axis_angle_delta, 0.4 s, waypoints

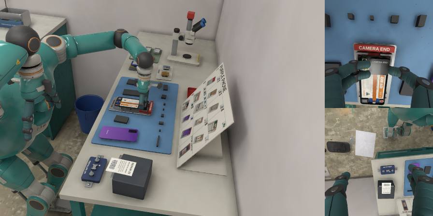R 308 -251 275, 0 0 -100, 0 100 0, 126, tips 0 -75 146, 12 74 147, -12 74 147. L 515 199 40, -1 1 -100, 6 -100 -1, 33, tips 0 26 130, 12 -24 130, -12 -24 130. Base. Camera 694 -777 782, -7 79 -60, 98 15 9

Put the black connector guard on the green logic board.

right position: 0.0 0.0 0.0
left position: 0.0 0.0 -0.5; rotation: -0.74 0.35 0.58 0.9; gripper: 2.0; thumb: 0.0 -0.4 -0.1; index: 0.0 0.3 -0.2; middle: 0.0 0.2 0.0
base: 0.0 0.0 0.0
